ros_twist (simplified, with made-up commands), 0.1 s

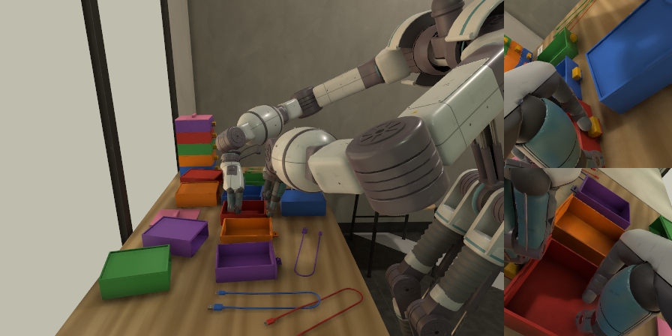R 676 -57 24, -1 0 -100, 1 100 0, 3, tips 21 41 153, 24 76 155, 9 54 93. L 568 -30 49, 21 0 -98, -9 100 -2, 18, tips 22 -30 153, 23 -83 154, 9 -54 92. Base. Camera 591 970 509, 3 -95 -31, -100 -2 -3

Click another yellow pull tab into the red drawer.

right_twist: {linear: {x: 0.000, y: 0.000, z: 0.000}, angular: {x: 0.00, y: 0.00, z: 0.00}}
right_gripper: {position: 0.005}
right_thumb: {thumb_x: 0.000, thumb_y: 0.000, thumb_z: 0.000}
right_index: {index_x: 0.000, index_y: 0.000, index_z: 0.000}
right_middle: {middle_x: 0.000, middle_y: 0.000, middle_z: 0.000}
left_twist: {linear: {x: 0.000, y: 0.000, z: 0.000}, angular: {x: 0.00, y: 0.00, z: 0.00}}
left_gripper: {position: 0.019}
left_thumb: {thumb_x: 0.000, thumb_y: 0.000, thumb_z: 0.000}
left_index: {index_x: 0.000, index_y: 0.000, index_z: 0.000}
left_middle: {middle_x: 0.000, middle_y: 0.000, middle_z: 0.000}
cmd_vel: {linear: {x: 0.000, y: 0.000}, angular: {z: 0.00}}
